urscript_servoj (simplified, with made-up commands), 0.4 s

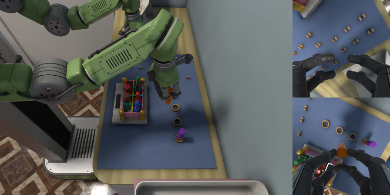R joints -10 -1 70 50 60 -145 133, 561 -105 1073, 13 5 -99, 43 -90 1, 18, tips 18 -16 146, 18 19 146, -18 6 146, -18 -5 146. L joints 3 -27 66 79 126 141 82, 463 215 999, 14 0 -99, -76 64 -11, 21, tips 18 18 130, 18 -19 131, -18 -19 131, -18 19 131. Torso joints 811. Base. Camera 480 -461 1570, 2 55 -83, 100 -1 2
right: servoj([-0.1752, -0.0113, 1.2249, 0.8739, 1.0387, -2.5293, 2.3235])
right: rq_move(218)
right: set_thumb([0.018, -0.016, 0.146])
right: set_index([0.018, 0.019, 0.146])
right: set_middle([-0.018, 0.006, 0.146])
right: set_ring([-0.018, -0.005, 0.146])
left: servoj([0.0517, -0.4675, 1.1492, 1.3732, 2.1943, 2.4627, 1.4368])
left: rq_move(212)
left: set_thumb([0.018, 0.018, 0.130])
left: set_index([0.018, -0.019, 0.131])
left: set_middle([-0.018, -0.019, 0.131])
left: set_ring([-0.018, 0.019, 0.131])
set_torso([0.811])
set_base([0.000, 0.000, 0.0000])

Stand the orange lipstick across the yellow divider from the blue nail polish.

right: servoj([-0.2361, -0.3606, 1.5475, 0.9353, 1.1429, -2.6383, 2.3211])
right: rq_move(248)
right: set_thumb([0.018, -0.006, 0.142])
right: set_index([0.018, 0.004, 0.140])
right: set_middle([-0.018, -0.010, 0.137])
right: set_ring([-0.018, 0.011, 0.138])
left: servoj([0.0514, -0.4480, 1.1079, 1.3991, 2.1886, 2.4695, 1.4321])
left: set_index([0.018, -0.020, 0.131])
left: set_middle([-0.018, -0.018, 0.131])
set_torso([0.813])
